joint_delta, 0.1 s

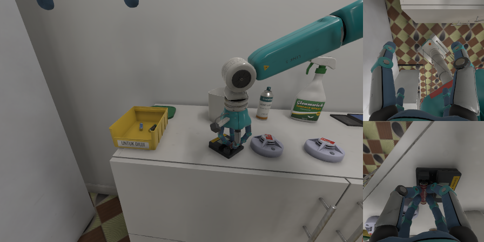R joints 50 78 -76 111 -112 71 -89, 372 -434 37, 1 -18 -98, 74 -66 13, 14, tips 0 -13 122, 15 0 122, 0 14 122, -14 0 122. L joints 133 21 -98 86 -44 73 -12, 348 -67 359, 0 0 -100, 0 -100 0, 126, tips 0 73 123, 73 0 123, 0 -73 123, -73 0 123. Torso joints 547. Camera 149 -56 312, 71 -55 -44, -61 -79 0

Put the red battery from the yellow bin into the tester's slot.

R490512510487540465462487t501525483i464501469m502464468r535501470 L500500500499500500499500
